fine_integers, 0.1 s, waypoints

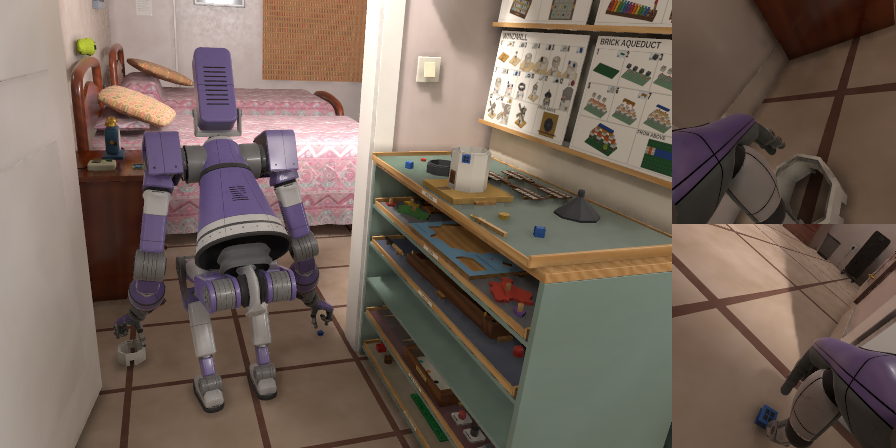R 239 -421 52, 0 0 -100, 14 -99 0, 21, tips 15 22 124, 15 72 126, 6 43 74, -10 40 66. L 310 317 88, 1 0 -100, -77 -63 -1, 96, tips 16 13 123, 23 -104 125, 6 -106 125, -10 -41 66. Base. Camera -1579 385 1235, 85 -40 -35, -40 -91 5
23875,-42141,5172,31336,2185,71,2070,1455,2185,12428,1498,7169,12568,592,4340,7409,-985,4007,6597,30982,31707,8828,-28356,13442,-115,9600,1559,1253,12270,2349,-10443,12475,616,-10596,12542,-992,-4057,6634,0,0,0

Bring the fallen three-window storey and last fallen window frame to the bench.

23822,-42173,4873,31324,2414,28,2007,1465,2161,12429,1482,7121,12561,580,4362,7442,-983,4006,6606,30981,31709,8628,-28306,13501,-82,9600,1552,1263,12266,2362,-10573,12453,615,-10616,12540,-991,-4057,6643,-23,13,0
